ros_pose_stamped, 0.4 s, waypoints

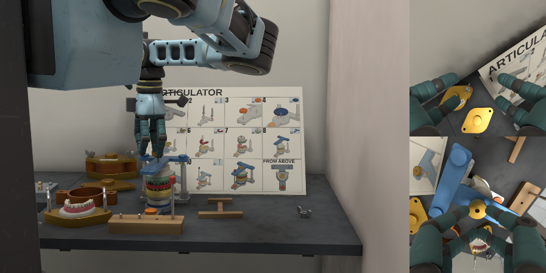R 349 122 146, -3 1 -100, -49 -87 1, 20, tips 18 -19 131, 19 18 131, -19 6 126, -19 -6 126. L 512 320 270, 60 12 -79, 5 -99 -11, 49, tips 18 33 116, 19 -33 116, -19 -32 116, -19 32 116. Base. Camera -428 -743 398, 73 65 -19, 66 -75 -1
right_pose: {position: {x: 0.3491, y: 0.1218, z: 0.1457}, orientation: {x: -0.967, y: 0.254, z: 0.015, w: 0.000}}
right_gripper: {position: 0.0202}
right_thumb: {thumb_x: 0.0181, thumb_y: -0.0186, thumb_z: 0.1309}
right_index: {index_x: 0.0186, index_y: 0.0178, index_z: 0.1308}
right_middle: {middle_x: -0.0186, middle_y: 0.0057, middle_z: 0.1265}
right_ring: {ring_x: -0.0186, ring_y: -0.0058, ring_z: 0.1265}
left_pose: {position: {x: 0.5119, y: 0.3198, z: 0.2698}, orientation: {x: -0.946, y: -0.008, z: -0.319, w: 0.060}}
left_gripper: {position: 0.0492}
left_thumb: {thumb_x: 0.0185, thumb_y: 0.0326, thumb_z: 0.1160}
left_index: {index_x: 0.0186, index_y: -0.0327, index_z: 0.1161}
left_middle: {middle_x: -0.0186, middle_y: -0.0323, middle_z: 0.1161}
left_ring: {ring_x: -0.0186, ring_y: 0.0325, ring_z: 0.1160}
base: {forward: 0.0000, left: 0.0000, turn_left: 0.000}

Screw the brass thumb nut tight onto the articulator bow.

right_pose: {position: {x: 0.3488, y: 0.1215, z: 0.1379}, orientation: {x: -0.967, y: 0.255, z: 0.021, w: 0.003}}
right_gripper: {position: 0.0052}
right_thumb: {thumb_x: 0.0182, thumb_y: -0.0040, thumb_z: 0.1261}
right_index: {index_x: 0.0186, index_y: -0.0066, index_z: 0.1199}
right_middle: {middle_x: -0.0186, middle_y: -0.0036, middle_z: 0.1219}
right_ring: {ring_x: -0.0186, ring_y: 0.0035, ring_z: 0.1219}
left_pose: {position: {x: 0.5122, y: 0.3195, z: 0.2695}, orientation: {x: -0.947, y: -0.007, z: -0.317, w: 0.060}}
left_gripper: {position: 0.0493}
left_thumb: {thumb_x: 0.0185, thumb_y: 0.0312, thumb_z: 0.1153}
left_index: {index_x: 0.0186, index_y: -0.0330, index_z: 0.1162}
left_middle: {middle_x: -0.0186, middle_y: -0.0319, middle_z: 0.1164}
left_ring: {ring_x: -0.0186, ring_y: 0.0325, ring_z: 0.1166}
base: {forward: 0.0004, left: 0.0002, turn_left: -0.001}
